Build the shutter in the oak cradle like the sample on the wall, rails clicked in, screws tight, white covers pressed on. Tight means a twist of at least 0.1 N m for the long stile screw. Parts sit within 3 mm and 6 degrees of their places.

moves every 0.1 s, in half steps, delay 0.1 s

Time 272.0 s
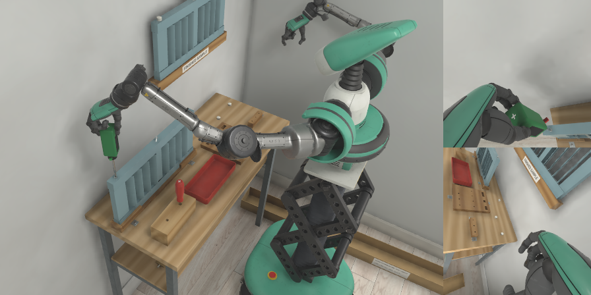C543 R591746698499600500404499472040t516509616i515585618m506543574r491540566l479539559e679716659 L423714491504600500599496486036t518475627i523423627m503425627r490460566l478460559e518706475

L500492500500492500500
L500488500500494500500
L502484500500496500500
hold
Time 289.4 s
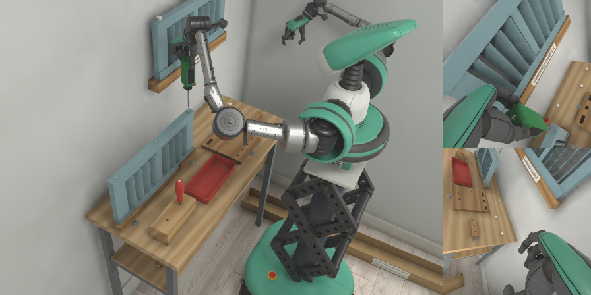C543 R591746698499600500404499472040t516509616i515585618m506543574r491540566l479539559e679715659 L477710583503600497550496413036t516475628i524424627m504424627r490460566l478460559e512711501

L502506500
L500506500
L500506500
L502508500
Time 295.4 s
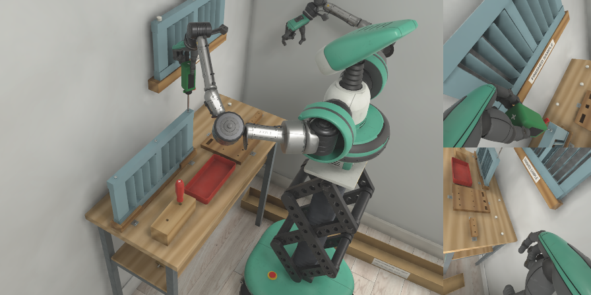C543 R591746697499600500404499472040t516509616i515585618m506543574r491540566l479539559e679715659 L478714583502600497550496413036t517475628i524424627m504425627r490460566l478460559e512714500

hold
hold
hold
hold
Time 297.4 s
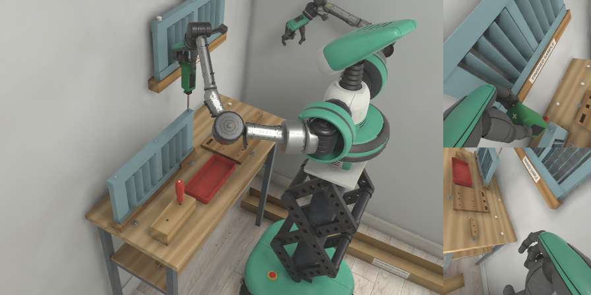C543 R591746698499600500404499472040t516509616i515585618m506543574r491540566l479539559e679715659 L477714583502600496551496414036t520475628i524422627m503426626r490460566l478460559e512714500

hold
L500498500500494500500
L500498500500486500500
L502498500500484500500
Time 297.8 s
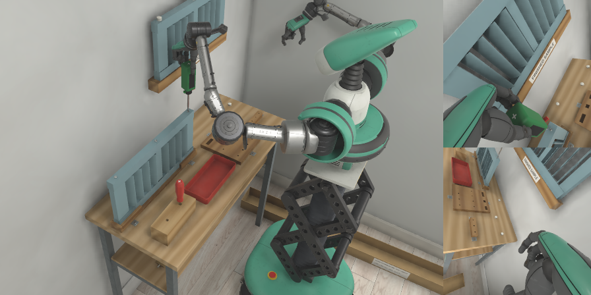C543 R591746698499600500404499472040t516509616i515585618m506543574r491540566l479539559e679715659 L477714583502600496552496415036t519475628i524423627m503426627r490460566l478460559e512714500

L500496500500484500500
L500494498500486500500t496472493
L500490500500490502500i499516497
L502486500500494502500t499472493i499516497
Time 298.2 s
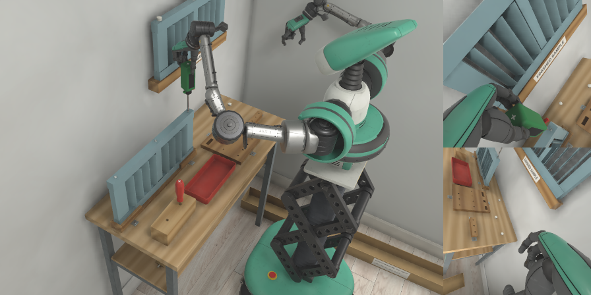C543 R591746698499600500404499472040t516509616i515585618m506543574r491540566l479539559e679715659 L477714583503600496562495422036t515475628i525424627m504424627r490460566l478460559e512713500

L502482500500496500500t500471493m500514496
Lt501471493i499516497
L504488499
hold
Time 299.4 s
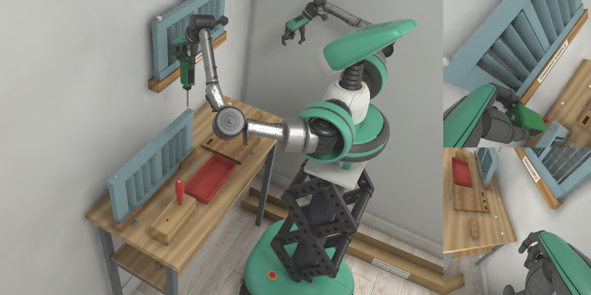C543 R591746698499600500404499472040t516509616i515585618m506543574r491540566l479539559e679715659 L477707580502600496560496420036t514476628i526425627m504424627r490460566l478460559e512710500

L481500393500528498500
L481514392500530500500
L484524395500530500500
L484534399500530500500
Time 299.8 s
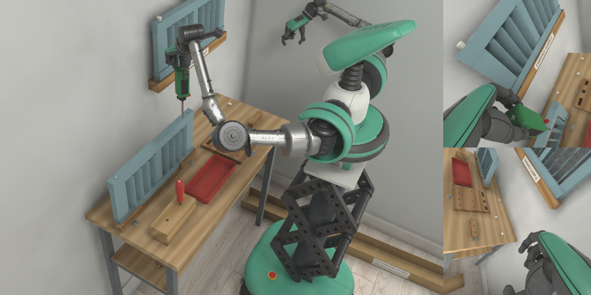C543 R590746697499600500404499472040t516509616i515585618m506543574r491540566l479539559e679716659 L473707559502600496543496410036t514476628i526425627m504424627r490460566l478460559e514713486

L485540401500530498500
L487548402500530498500
L488550404500530500500e527516438
L488550404500530500500
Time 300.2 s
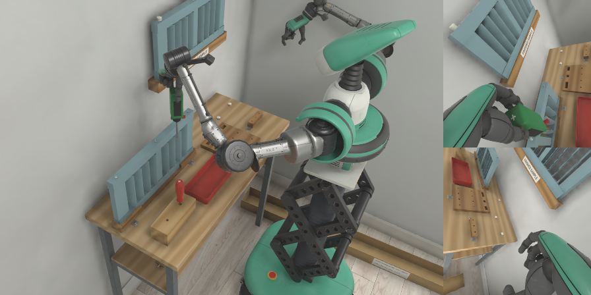C543 R591746698499600500404499472040t516509616i515585618m506543574r491540566l479539559e679716659 L470715539501600496523496403036t514476628i526425627m504424627r490460566l478460559e518719472

L488548404500530500500
L490550404498530500500
L490550404498530500500
L492550403500530500500
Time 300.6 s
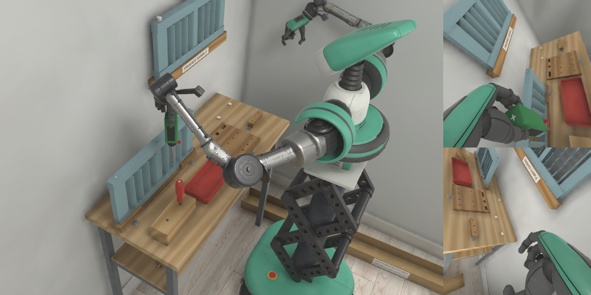C543 R591746697499600500404499472040t516509616i515585618m506543574r491540566l479539559e679716659 L467726518500600496501496400036t514476628i526425627m504424627r490460566l478460559e524722461

L494550405500530500500
L497554406498530499500
L497556408498530499500
L496562415500530500500
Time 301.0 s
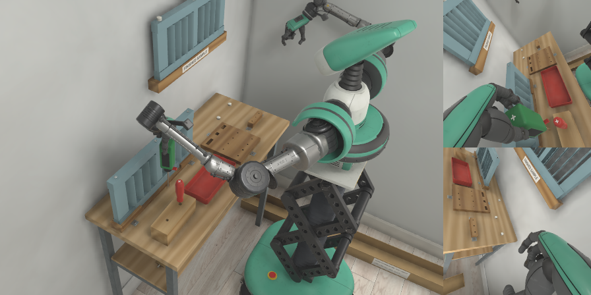C543 R591746697499600500404499472040t516509616i515585618m506543574r491540566l479539559e679716659 L465738498500600497479497402036t513476628i526425627m504424627r490460566l478460559e528723455

L497564425500528500500
L498554449498522500500
L500538473498516500500
L502524489498510500500
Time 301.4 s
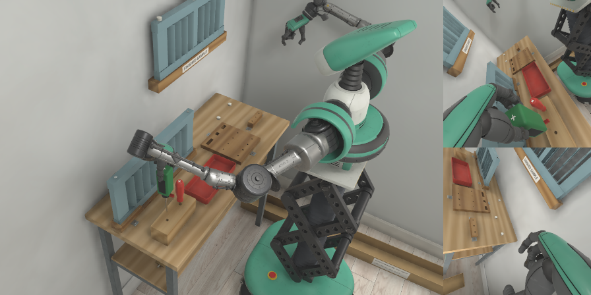C543 R590746697499600500404499472040t516509616i515585618m506543574r491540566l479539559e679716659 L464751483500600497461497408036t514476628i526425627m504424627r490460566l478460559e529725453

L501514498
L502506501
hold
L500498500
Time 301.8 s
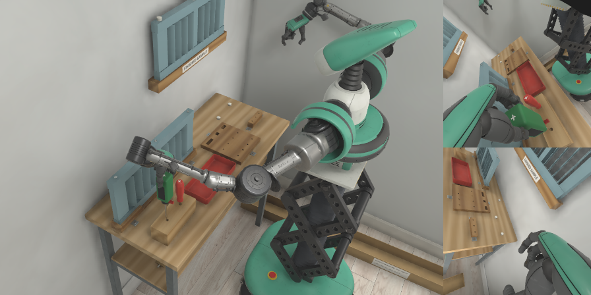C543 R591746698499600500404499472040t516509616i515585618m506543574r491540566l479539559e679716659 L464755481500600496457496410036t513476628i526425627m504424627r490460566l478460559e529725453

hold
hold
hold
L502502501500496500500
L505506503500494500500
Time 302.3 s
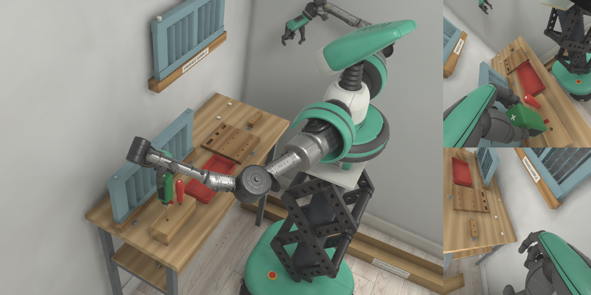C543 R590746697499600500404499472040t516509616i515585618m506543574r491540566l479539559e679716659 L464755481500600496457496410036t513476628i526425627m504424627r490460566l478460559e529726453

L505508503500492502500
L504508501
L502508500
L500510502
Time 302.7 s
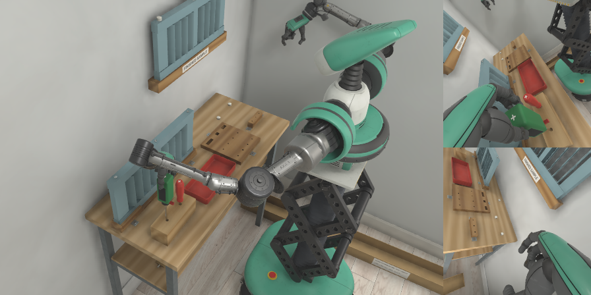C543 R591746697499600500404499472040t516509616i515585618m506543574r491540566l479539559e679716659 L465757482499600496461496408036t513476628i526425627m504424627r490460566l478460559e532725451

L500512502
L502512500
L502506500
hold
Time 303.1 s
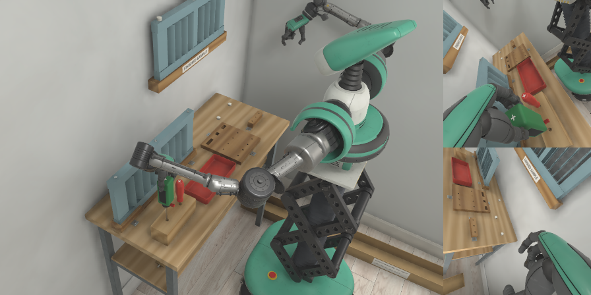C543 R590746698499600500404499472040t516509616i515585618m506543574r491540566l479539559e679716659 L465760482499600496461496408036t513476628i526425627m504424627r490460566l478460559e532726450

hold
L500516500
L500538500
L500552500
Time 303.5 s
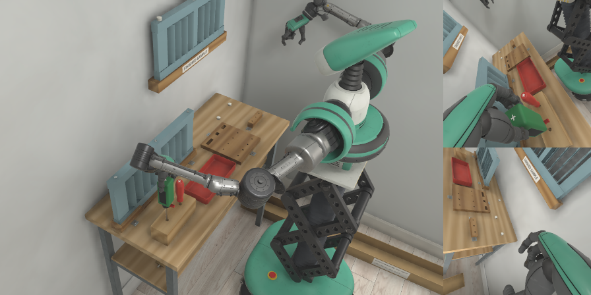C543 R591746697499600500404499472040t516509616i515585618m506543574r491540566l479539559e679716659 L465762482499600496461496408036t513476628i526425627m504424627r490460566l478460559e532726450

L500550500
L500540500e505502497
L502528500e503500497
L502512500e501498498
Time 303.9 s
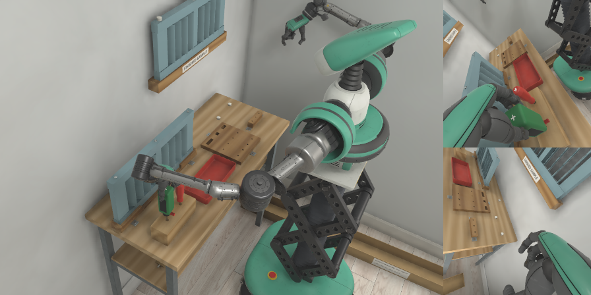C543 R590746697499600500404499472040t516509616i515585618m506543574r491540566l479539559e679716659 L465772482499600496461496408036t513476628i526425627m504424627r490460566l478460559e533728450

hold
hold
hold
Lt498492498i500497500m500495500
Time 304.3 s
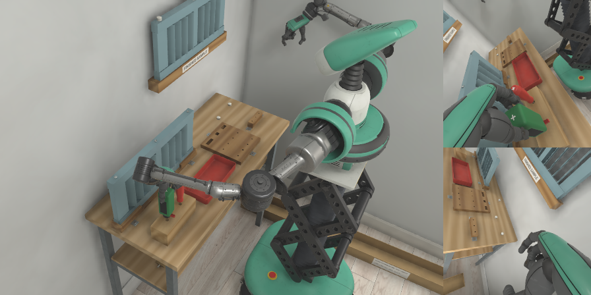C543 R591746698499600500404499472040t516509616i515585618m506543574r491540566l479539559e679716659 L465774482499600496461496408036t513476628i526425627m504424627r490460566l478460559e533727449

Lt495524496i501494500m500492500
Lt496525496i501493500m500490500
Lt498526496i500497500m500495500
L500502500t499507497i497500499m500501499
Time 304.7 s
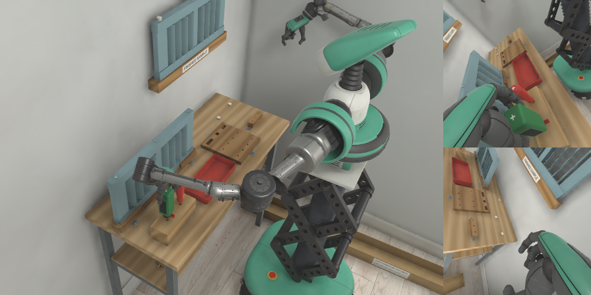C543 R591746697499600500404499472040t516509616i515585618m506543574r491540566l479539559e679716659 L465774482499600496461496408059t509492625i526419627m504417627r490460566l478460559e533728449

Lt500493500i496502499m500505499
Lt500487501
Lt500489501i498500500
Lt500493500
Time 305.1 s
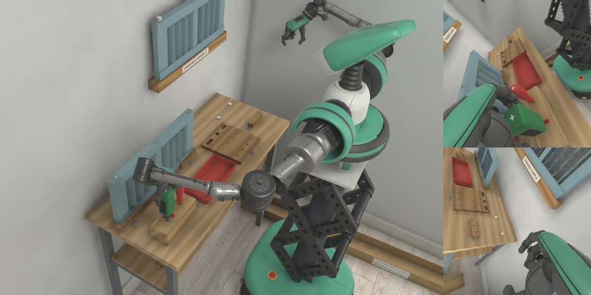C543 R591746698499600500404499472040t516509616i515585618m506543574r491540566l479539559e679716659 L465774482499600496461496408059t509493624i523420626m504419626r490460566l478460559e533728449

hold
Lt500498500
Li499500499
L500496500
L500478500
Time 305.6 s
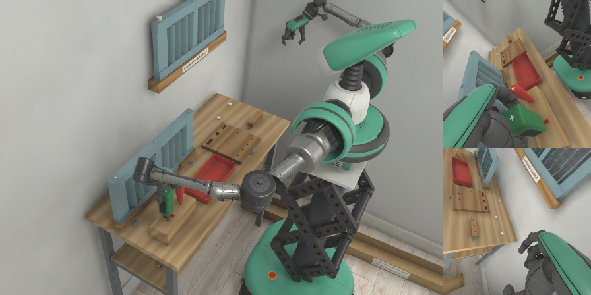C543 R591746698499600500404499472040t516509616i515585618m506543574r491540566l479539559e679716659 L465774482499600496461496408051t509486624i521420625m504419626r490460566l478460559e533728449

L500460500
L500448500
L502444500
L501430498500498498500
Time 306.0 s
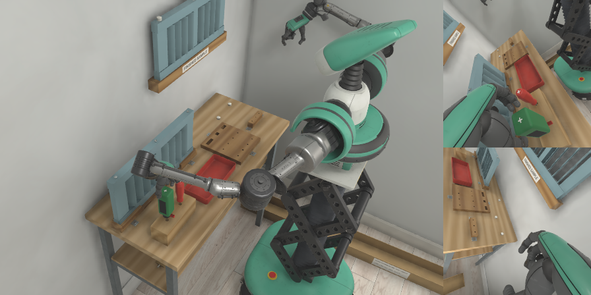C543 R591746698499600500404499472040t516509616i515585618m506543574r491540566l479539559e679716659 L465766482499600496461496408052t509486624i521420625m504419626r490460566l478460559e533726450

L500416498
L498406499
L498404500500498500500e482474519
L500418500e486460511
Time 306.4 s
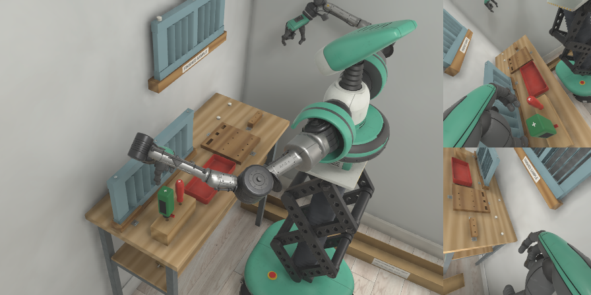C543 R591746697499600500404499472040t516509616i515585618m506543574r491540566l479539559e679716659 L465748482500600497462497407052t509486624i521420625m504419626r490460566l478460559e530724452

L500438498e493458506
L501468498e496470501
L500490498e498488500
hold
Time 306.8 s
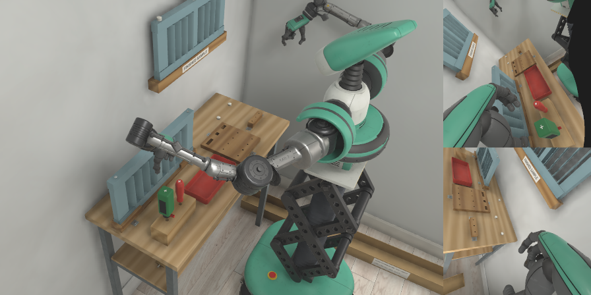C543 R591746698499600500404499472040t516509616i515585618m506543574r491540566l479539559e679716659 L465738481500600496463496407052t509486624i521420625m504419626r490460566l478460559e529717454

L500500500
hold
hold
L500500500
R500510500e500502500 L500510500e496512501
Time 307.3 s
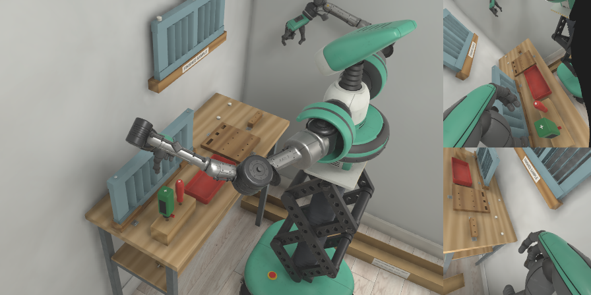C543 R591746698499600500404499472040t516509616i515585618m506543574r491540566l479539559e679716659 L465738481500600496463496407052t509486624i521420625m504419626r490460566l478460559e529717454

R498526500e500512500 L498526500500500498500e496526501
R498542500e500520498 L498544500e498538499
R498552500e501522498 L498554500e501548494
R498548500e500524498 L498548500e499548496
